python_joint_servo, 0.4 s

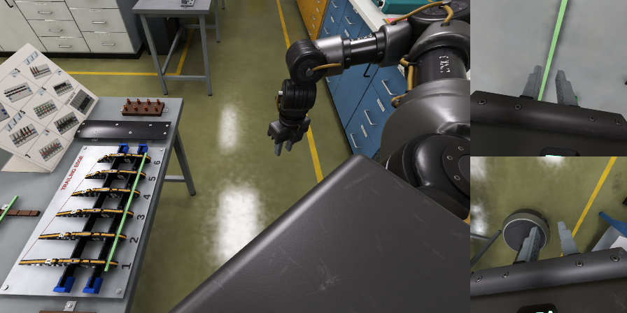R joints 99 72 -116 123 -74 -7 -30, 366 -452 971, 0 0 -100, -19 -98 0, 32. L joints 93 76 -124 90 -59 1 -121, 387 606 902, 0 0 -100, -71 -71 0, 26. Torso joints 832. Base. Camera 108 -47 1521, 48 -39 -79, -63 -78 0
right.servo_j([1.719, 1.265, -2.021, 2.150, -1.285, -0.124, -0.526])
right.gripper.move(0.032)
left.servo_j([1.622, 1.330, -2.159, 1.571, -1.033, 0.014, -2.116])
left.gripper.move(0.026)
torso.move(0.832)
base.move(0.000, 0.000, 0.000)

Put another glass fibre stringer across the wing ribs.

right.servo_j([1.720, 1.267, -2.021, 2.152, -1.286, -0.125, -0.526])
left.servo_j([1.498, 1.307, -2.181, 1.505, -0.890, 0.023, -2.144])
base.move(0.000, 0.000, -0.001)
